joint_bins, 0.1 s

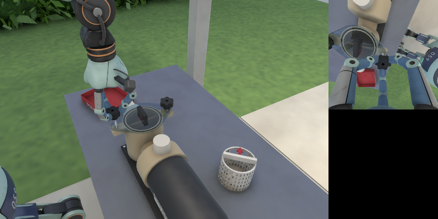R joints 3 0 127 1 42 -171, 331 -17 871, -1 0 -100, -97 23 1, 26, tips 0 -20 144, 17 12 145, -20 10 146. Torso joints 152. Base. Camera 242 -492 1248, 34 70 -63, 89 -45 -2

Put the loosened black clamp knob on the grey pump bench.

126 128 127 125 129 136 20 128 126 130 129 129 129 127 129 129 128 128 128 128
